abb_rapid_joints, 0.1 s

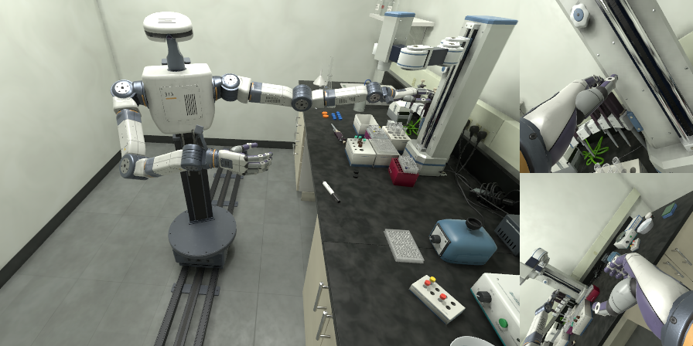R joints 53 -1 -45 78 80 -34 54, 583 231 264, -32 95 0, 95 32 0, 68, tips 15 6 124, 21 88 126, 4 88 125, -12 89 121, -28 91 108. L joints 57 71 10 23 -2 -21 26, 376 1036 252, 24 66 -71, -15 -70 -70, 31, tips 69 -87 87, 32 -128 110, 6 -137 117, -20 -129 111, -45 -109 96. Torso joints 712. Base. Camera 1298 22 705, -78 23 -58, 27 96 1
T_ROB_R: MoveAbsJ [53.3,-0.9,-44.5,78.3,79.8,-33.6,53.9], vmax, fine, tool0;
T_ROB_R: g_MoveTo 67.5;
T_ROB_R: Set_thumb [14.7,5.7,124.5];
T_ROB_R: Set_index [20.7,88.4,125.6];
T_ROB_R: Set_middle [4.2,88.0,125.3];
T_ROB_R: Set_ring [-12.1,89.0,121.5];
T_ROB_R: Set_little [-27.6,90.9,108.3];
T_ROB_L: MoveAbsJ [57.5,70.6,10.4,23.3,-1.7,-21.3,26.1], vmax, fine, tool0;
T_ROB_L: g_MoveTo 30.6;
T_ROB_L: Set_thumb [68.6,-87.2,86.9];
T_ROB_L: Set_index [32.0,-128.4,110.3];
T_ROB_L: Set_middle [5.6,-137.3,116.5];
T_ROB_L: Set_ring [-20.4,-129.2,111.4];
T_ROB_L: Set_little [-45.5,-108.9,96.3];
Set_torso [712.1];
Set_base [0.0,0.0,0.0];

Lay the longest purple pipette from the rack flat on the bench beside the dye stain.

T_ROB_R: MoveAbsJ [53.3,-0.9,-44.5,78.5,79.7,-33.6,54.0], vmax, fine, tool0;
T_ROB_R: g_MoveTo 67.6;
T_ROB_R: Set_thumb [14.8,5.4,124.4];
T_ROB_R: Set_index [20.7,88.2,125.6];
T_ROB_R: Set_middle [4.2,87.8,125.2];
T_ROB_R: Set_ring [-12.2,89.7,121.5];
T_ROB_R: Set_little [-28.1,91.7,108.3];
T_ROB_L: MoveAbsJ [54.9,70.8,11.6,25.0,-1.1,-22.1,26.8], vmax, fine, tool0;
T_ROB_L: g_MoveTo 31.8;
T_ROB_L: Set_thumb [68.5,-87.2,86.9];
T_ROB_L: Set_index [30.1,-129.0,110.0];
T_ROB_L: Set_middle [8.2,-138.3,115.6];
T_ROB_L: Set_ring [-20.6,-129.0,112.1];
T_ROB_L: Set_little [-45.4,-108.8,96.4];
